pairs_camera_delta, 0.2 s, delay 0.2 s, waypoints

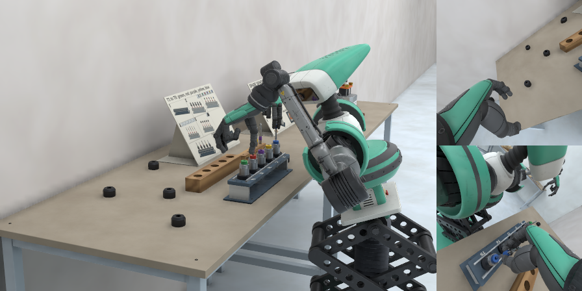R 214 -77 2322, 0 98 21, -1 21 -98, 5, tips 16 35 124, 24 55 126, 6 55 126, -10 43 56, -22 42 51. L 53 8 1687, 0 97 25, 96 7 -28, 60, tips 15 -9 124, 24 -84 125, 7 -84 125, -10 -41 66, -22 -39 60. Base. Camera 1473, 0 -97 -24

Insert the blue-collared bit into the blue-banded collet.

R: position x=-1 y=+11 z=+3 rotation rx=-0.5 ry=+0.0 rz=+0.0 grip=-5 thumb thumb_x=+1 thumb_y=+12 thumb_z=-4 index index_x=-2 index_y=-6 index_z=-2 middle middle_x=+0 middle_y=-5 middle_z=-3 ring ring_x=+0 ring_y=-1 ring_z=+1 little little_x=+1 little_y=-1 little_z=+0 | L: position x=+0 y=+0 z=+0 thumb thumb_x=+0 thumb_y=+0 thumb_z=+0 index index_x=+0 index_y=+0 index_z=+0 middle middle_x=+0 middle_y=+0 middle_z=+0 little little_x=+0 little_y=+0 little_z=+0
